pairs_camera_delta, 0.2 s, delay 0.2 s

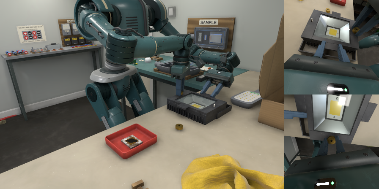R 163 -13 856, 2 93 37, -48 34 -81, 24. L 282 -2 850, -61 75 -27, -65 -26 72, 39. Base. Camera 375, -3 -93 -37

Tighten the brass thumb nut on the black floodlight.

R: position x=+3 y=+0 z=-1 rotation rx=+1.2 ry=+53.3 rz=+20.1 grip=-24 | L: position x=+0 y=+1 z=+0 rotation rx=-0.1 ry=+0.0 rz=+0.2 grip=-39 | base forward=+0 left=+0 turn_left=+0.0
